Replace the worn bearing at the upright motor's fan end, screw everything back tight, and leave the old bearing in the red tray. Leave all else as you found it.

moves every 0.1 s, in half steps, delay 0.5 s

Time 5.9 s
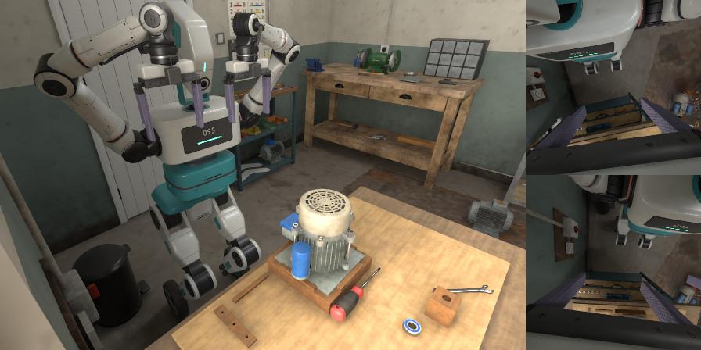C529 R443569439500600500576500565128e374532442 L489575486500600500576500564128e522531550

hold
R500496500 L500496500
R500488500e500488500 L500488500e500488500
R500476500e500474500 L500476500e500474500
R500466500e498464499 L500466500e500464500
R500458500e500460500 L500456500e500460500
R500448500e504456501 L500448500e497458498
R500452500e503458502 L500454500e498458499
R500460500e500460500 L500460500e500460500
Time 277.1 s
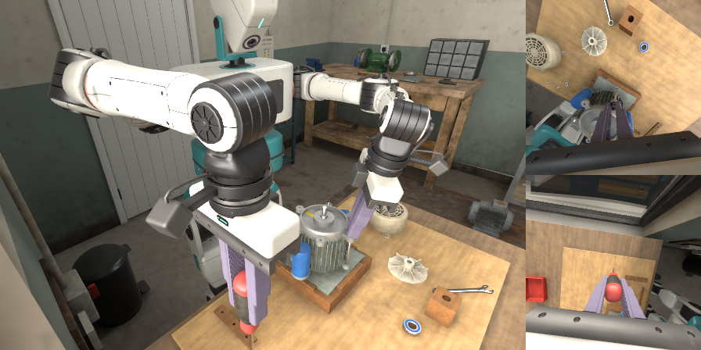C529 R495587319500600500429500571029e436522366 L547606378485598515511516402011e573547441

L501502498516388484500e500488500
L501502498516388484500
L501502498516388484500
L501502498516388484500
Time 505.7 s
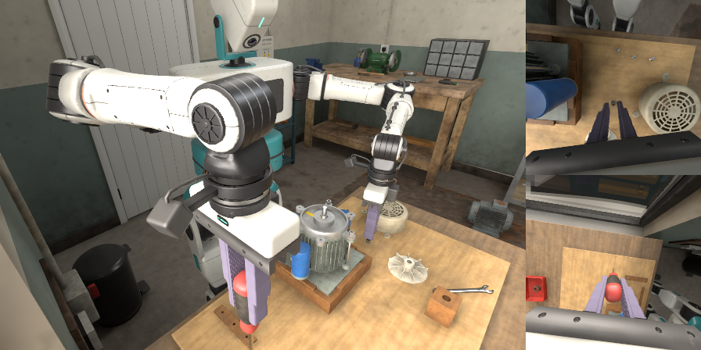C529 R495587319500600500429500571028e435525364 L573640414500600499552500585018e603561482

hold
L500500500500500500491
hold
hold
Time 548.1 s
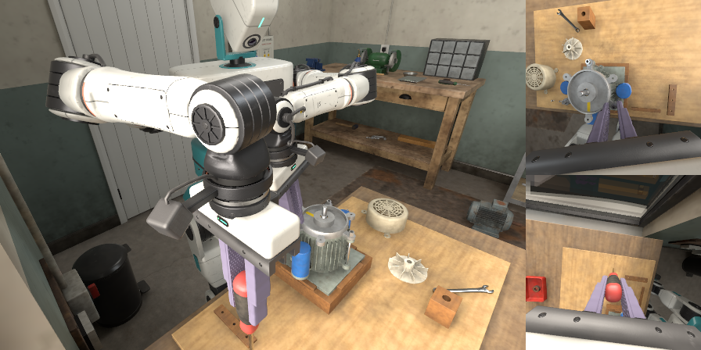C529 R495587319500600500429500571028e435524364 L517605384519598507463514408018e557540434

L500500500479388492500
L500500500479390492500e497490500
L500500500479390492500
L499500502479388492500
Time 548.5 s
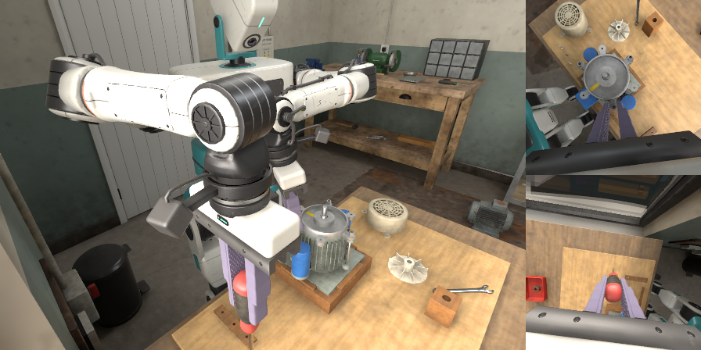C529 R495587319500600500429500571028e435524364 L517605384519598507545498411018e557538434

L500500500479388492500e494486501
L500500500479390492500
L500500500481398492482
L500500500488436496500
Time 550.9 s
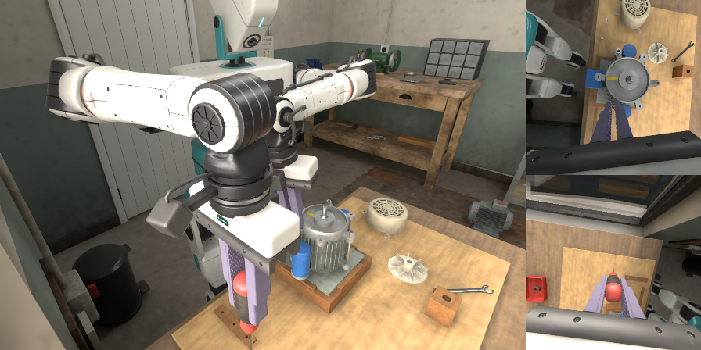C529 R495587319500600500429500571028e435524364 L517605384519598507583487446010e556537434

L502502501504522501500
hold
hold
L500502500502516501500
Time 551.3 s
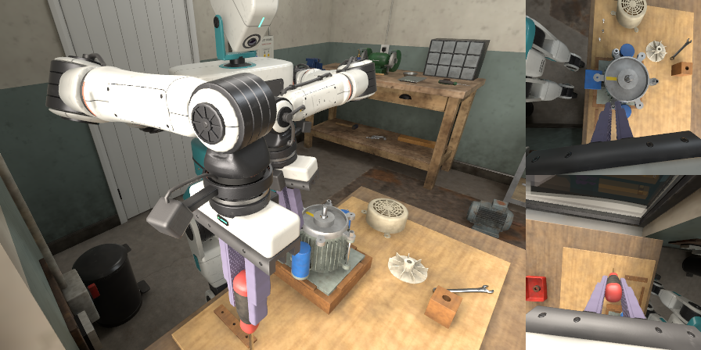C529 R495587319500600500429500571028e435524364 L517605384519598508582488443010e556537434

L500502500506530502500
L502502501504522501500
hold
hold
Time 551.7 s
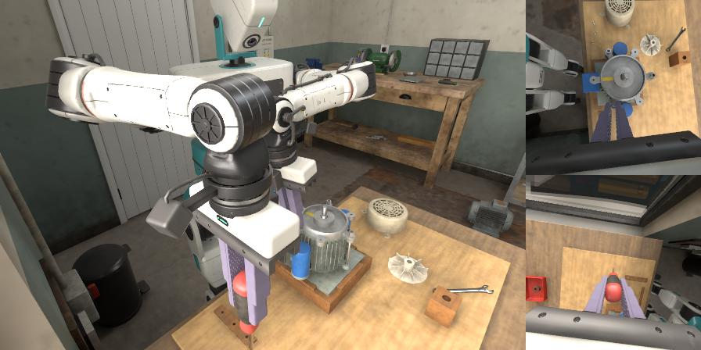C529 R495587319500600500429500571028e435524364 L517605384519598507574490434010e556538434

hold
L502502501500500500510
L502502501500500500508
hold
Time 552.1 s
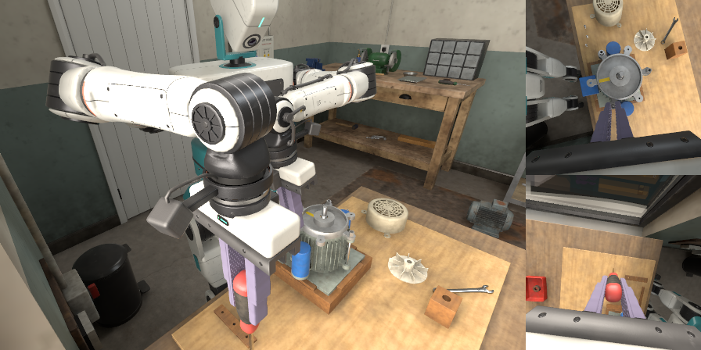C529 R495587319500600500429500571028e435524364 L517605384519598507564493424010e556538434

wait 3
L500494500
L500482500
L498462499500496500500
L498442499497488500500e494462508
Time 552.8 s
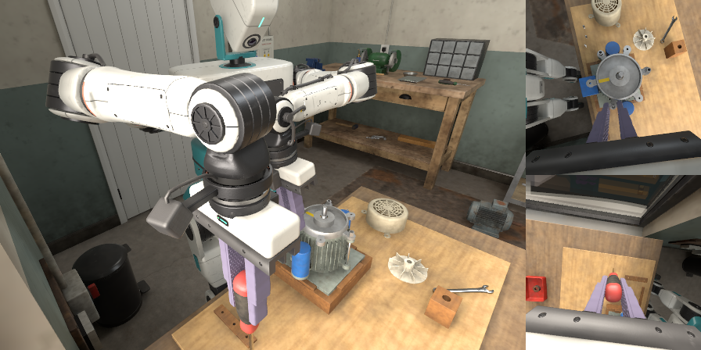C529 R495587319500600500429500570028e435524364 L518606384519598507564493424019e557538434

L509436501494478501522e504460512
L530444502494470501500
L561464504493466503500
L589486506492464501500
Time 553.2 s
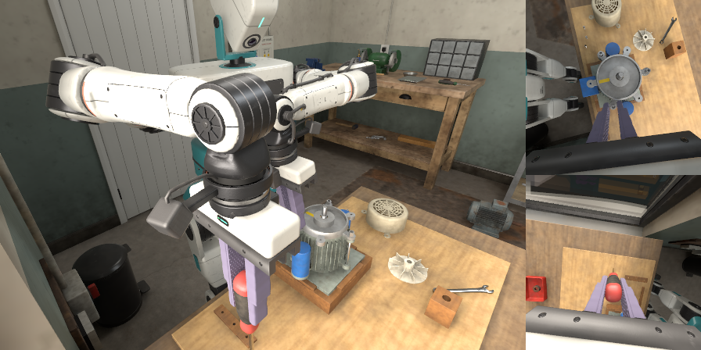C529 R495587319500600500429500571028e435524364 L518603384519598507564493424018e556536434

L609498509492460501500
L615502508493458503500e572502547
L615500508493460503500e564500548
L615500508493460503500e558504549
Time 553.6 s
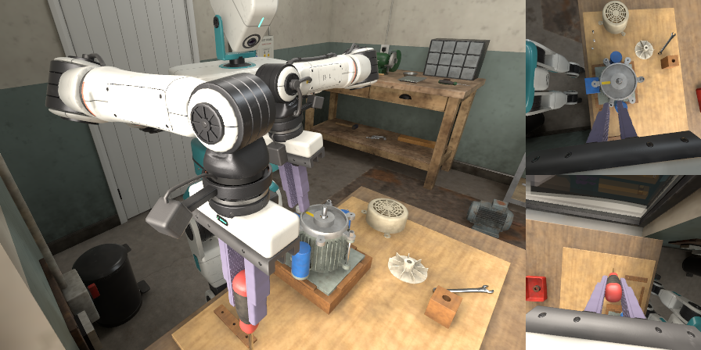C529 R495587319500600500429500570028e435524364 L522590384517598506577491437035e561530438

L615500508493458503500e551508546
L615500508493458503500e545508544
L613506509493458503500e540510541
L611514510494456501500e533514533
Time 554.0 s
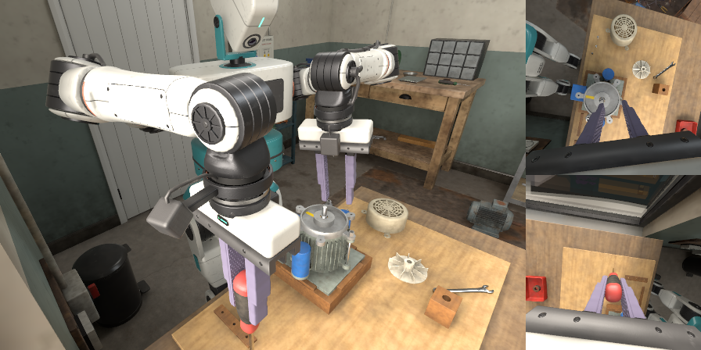C529 R495587319500600500429500570028e435524364 L546589386513599505593489465040e577530448

L594538506496454502500e526526526
L567568503495452504500e523536519
L538594502495452504500e521544515
L514608500495456504500e517550510
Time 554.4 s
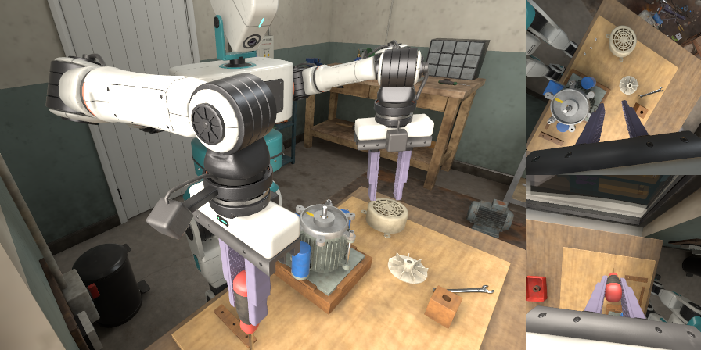C529 R495587319500600500429500571028e435524364 L572589388509600503600491496040e588532458

L501614498495458504500e512554504
L498616499496458502500e508556503
L498606499498462503500e503552500
L497588500498470503500e501540498
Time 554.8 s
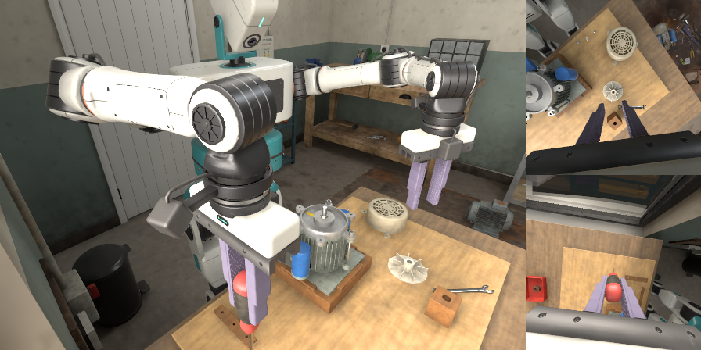C529 R495587319500600500429500571028e435524364 L590601389505600502594494533040e593540463

L497558500498480503500
L498524499
hold
L500498500498500499500
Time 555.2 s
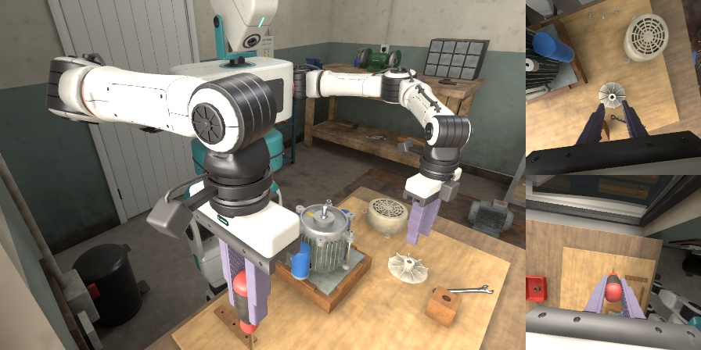C529 R495587319500600500429500570028e435524364 L591626389502600501579498561040e595552463

hold
L500498500500500500500
hold
hold
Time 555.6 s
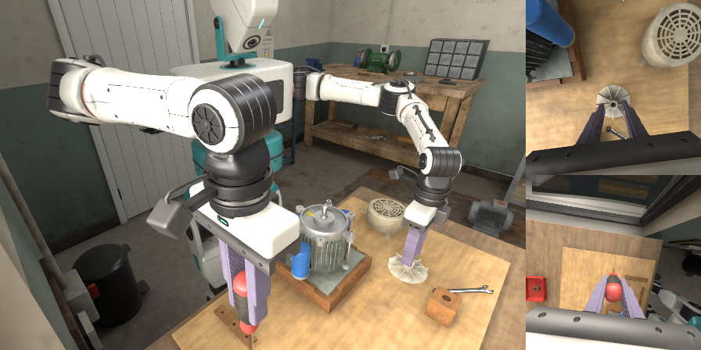C529 R495587319500600500429500571028e435525364 L590637389500600500571500571040e595556463

hold
L500512500
L500524500
L500526500
L500520500
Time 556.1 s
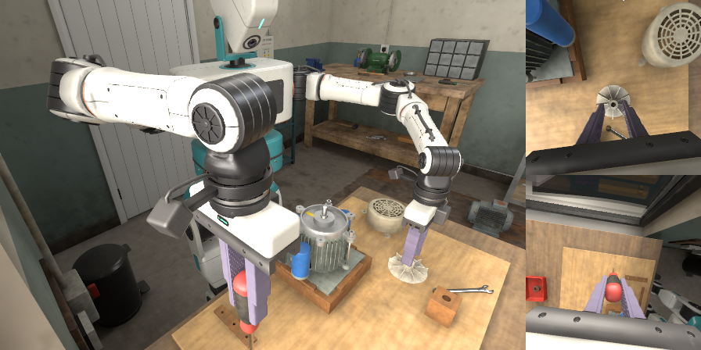C529 R495587319500600500429500570028e435525364 L590636389500600500570500571040e595555463

L500512500
hold
hold
L500498500500500500460
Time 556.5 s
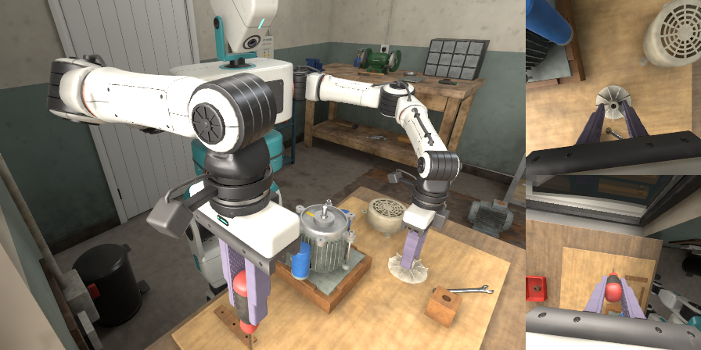C529 R495587319500600500429500570028e435525364 L590640389500600500571500571040e594557462

hold
hold
hold
hold
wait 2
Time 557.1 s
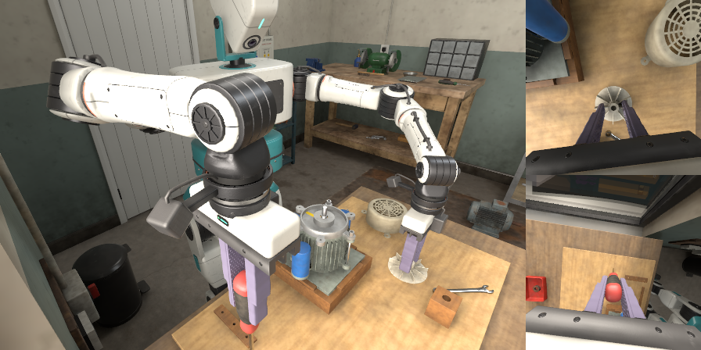C529 R495587319500600500429500571028e435525364 L590642389500600500571500571040e594558462

hold
L500486500
L500468500
L500438500
L502412501
L500390500e501442506
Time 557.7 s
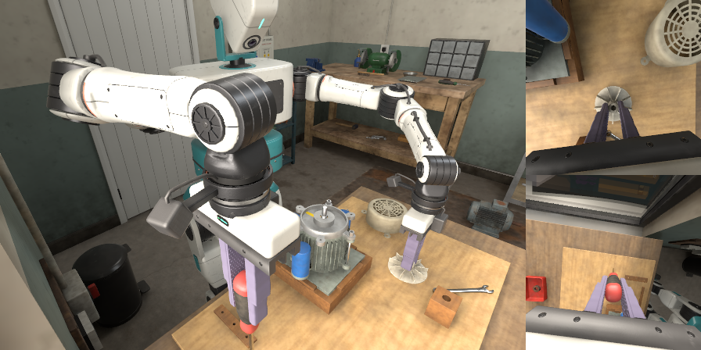C529 R495587319500600500429500571028e435525364 L590642389500600500571500571023e594558462

L499380502
L499376502
L494382501
L471394499
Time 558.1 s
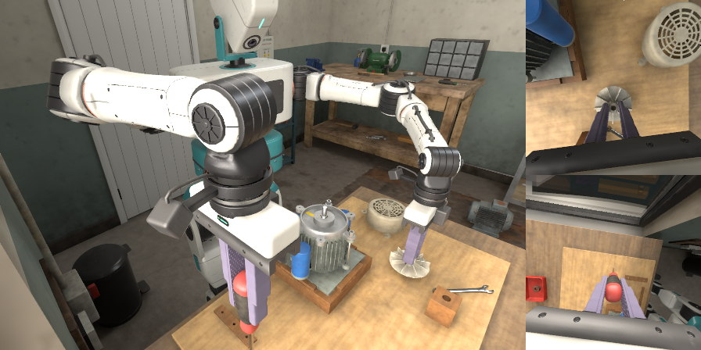C529 R495587319500600500429500571028e435525364 L590632389500600500571500571023e595553464

L441414500e481452489
L410446502e483464490
L387476503e482478484
L378494502e477486474
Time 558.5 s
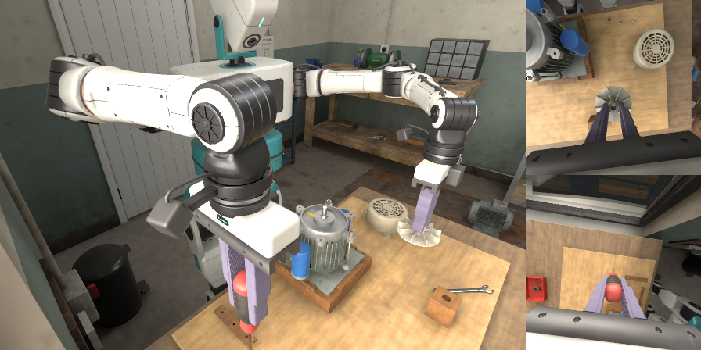C529 R495587319500600500429500571028e435524364 L590605389500600499570500571023e594540464

L377498501e472486470
L376500502
L380502503
L400506503500500503500
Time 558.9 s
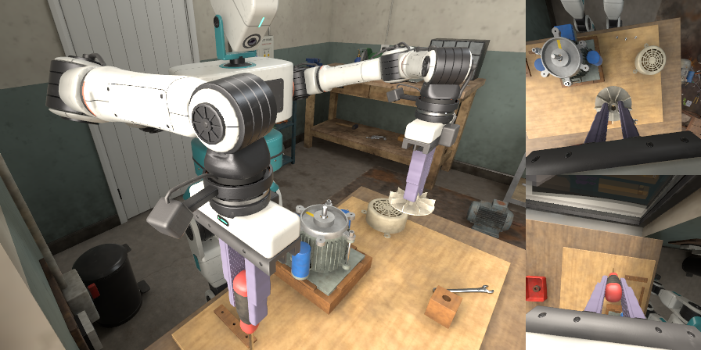C529 R495587319500600500429500571028e435524364 L575589389501600500570500571023e590532462

L430508502
L464516502
L490522500
L500522500
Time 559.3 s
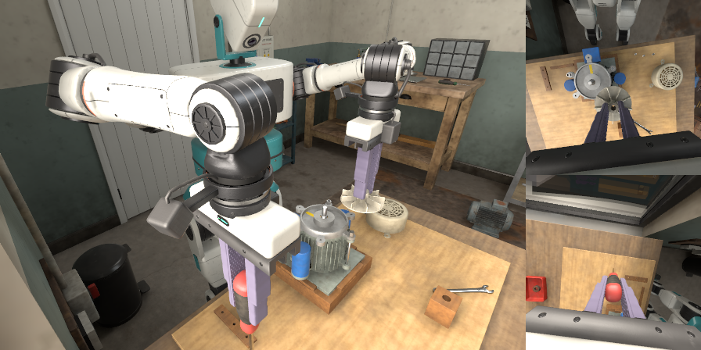C529 R495587319500600500429500571028e435524364 L547589390501600500570499571023e583529454

L501516498
L500510500
hold
hold
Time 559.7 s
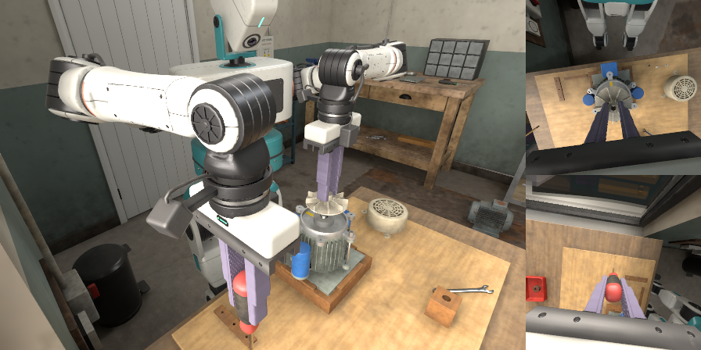C529 R495587319500600500429500570028e435524364 L534591390500600500570500571023e579531450

hold
L501510498
L501522498
L500528500
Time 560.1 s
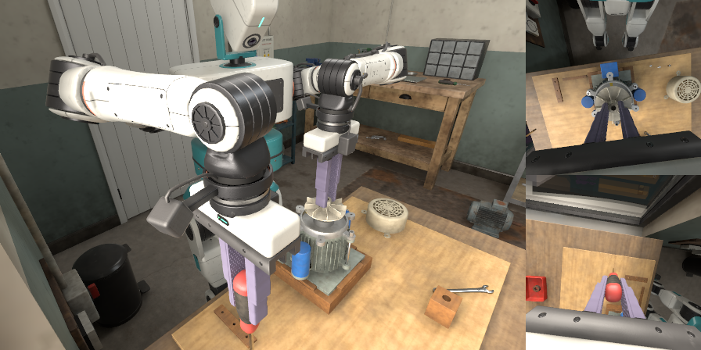C529 R495587319500600500429500570028e435524364 L534595390500600500570500571023e580532450

L500524500e502502501
L501522498e502502501
L501530498
L501540498
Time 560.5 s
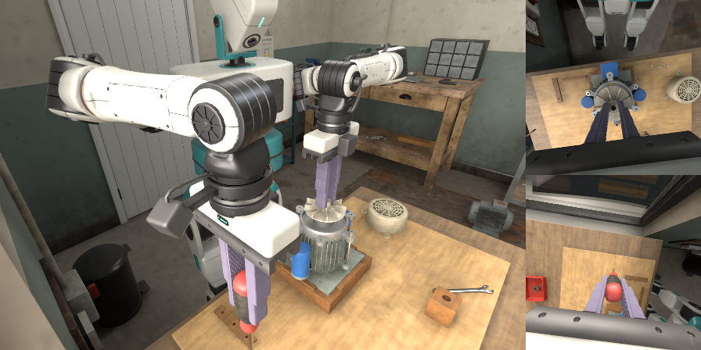C529 R495587319500600500429500571028e435524364 L534596390500600500570500571023e580533450

L501548498
hold
L501544498
hold
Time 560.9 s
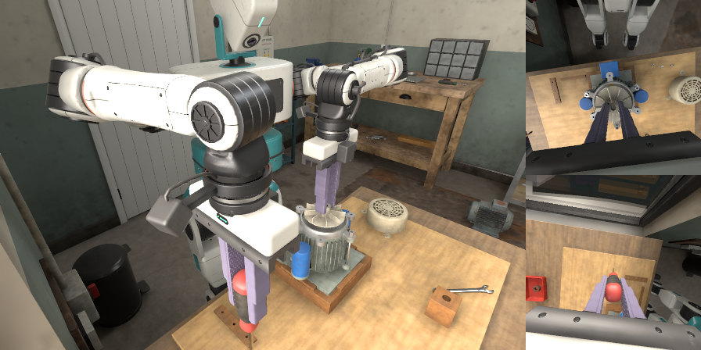C529 R495587319500600500429500570028e435524364 L534599390500600500570500571023e580533450

hold
L501530498
L501518498
L501506498
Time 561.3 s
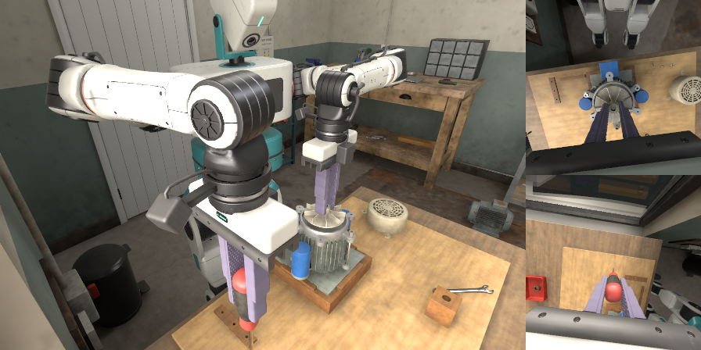C529 R495587320500600500429500570028e435524364 L534599391500600499570500571023e580534450

L501496498
L501492498
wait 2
L500492497500500500517
hold
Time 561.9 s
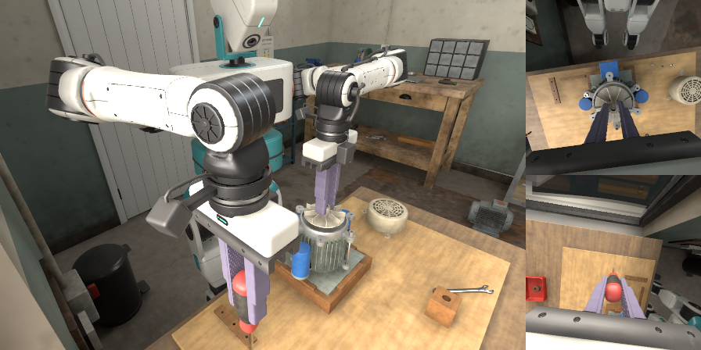C529 R495587319500600500429500571028e435524364 L534599391500600500570500571023e581534450

hold
hold
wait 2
L502494501
L502482501
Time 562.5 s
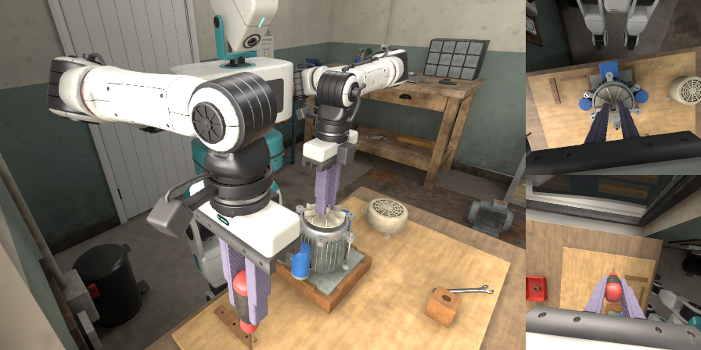C529 R495587319500600500429500570028e435524364 L534599391500600500571500571023e581534450

L500468503500500500540
L504458505500500500540
L522464518500500500540
L548480536500500500540
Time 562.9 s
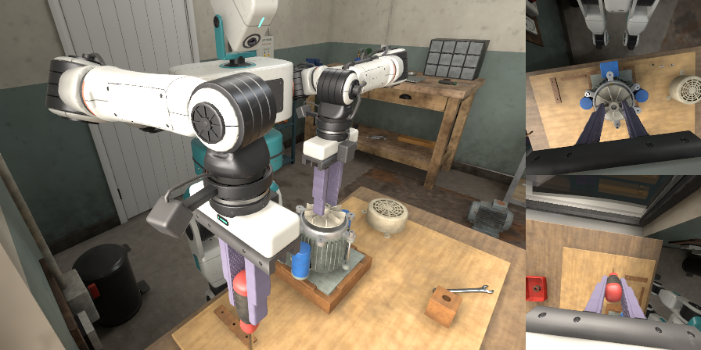C529 R495587319500600500429500571028e435524364 L534598390500600500571500571040e580533450

L571494555500500500528e554496563
L586500569e561500580
L592502575e560508589
L593502576
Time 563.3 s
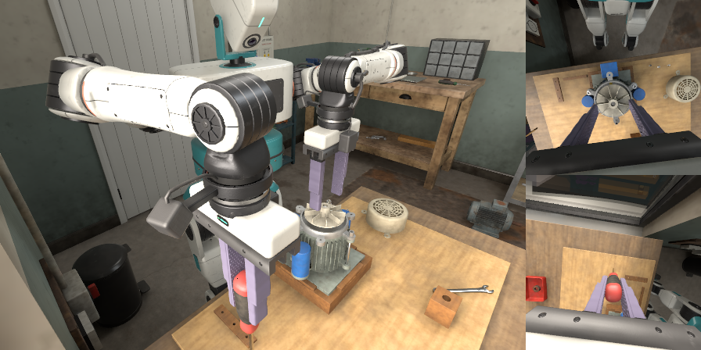C529 R495587319500600500429500571028e435524364 L535591391500600500571500571090e581530452

L593500576
L592500575
L592500575
L594502574e520516593
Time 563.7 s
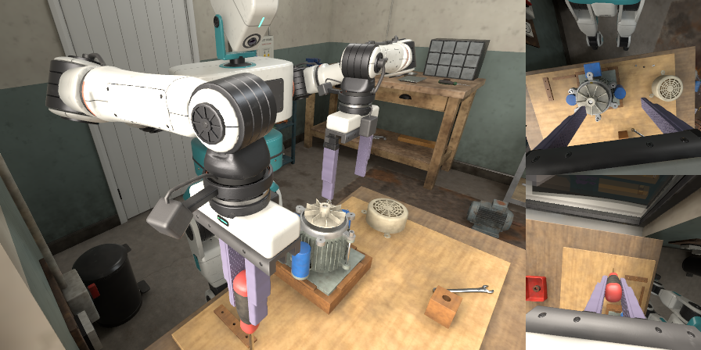C529 R495587319500600500429500570028e435524364 L552589404500600499571501571128e595530470

L589514571e512516590
L578536563
L558566546
L531596525
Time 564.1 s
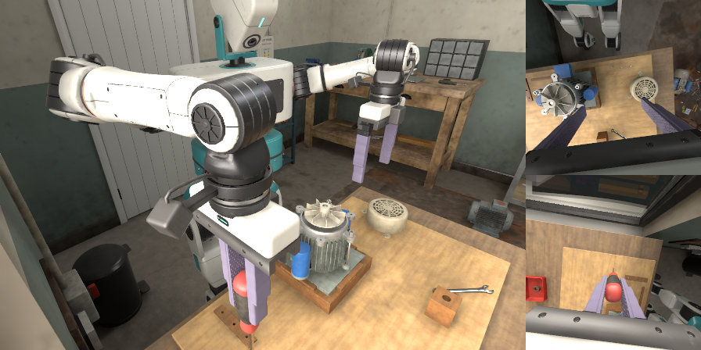C529 R495587319500600500429500570028e435524364 L573589421499600499571501571128e604535492

L513612509
L503618502501500498500
L500608500
L500588500e501522498
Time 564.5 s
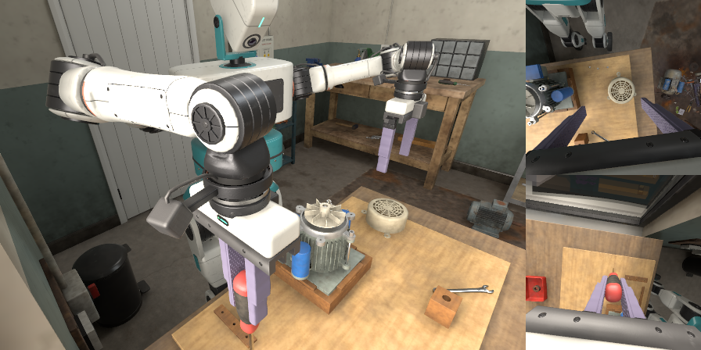C529 R495587319500600500429500571028e435524364 L591595435499600499571501571128e606541510

L499558502e500510493
L498524499
hold
hold
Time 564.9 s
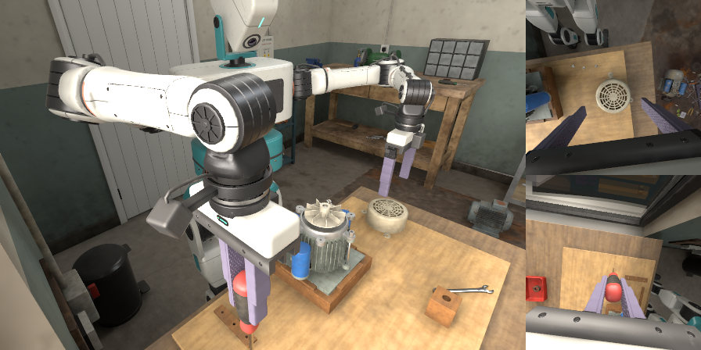C529 R495587319500600500429500571028e435524364 L594620438500600500571500571128e607550511

hold
hold
L500518500
L500538500
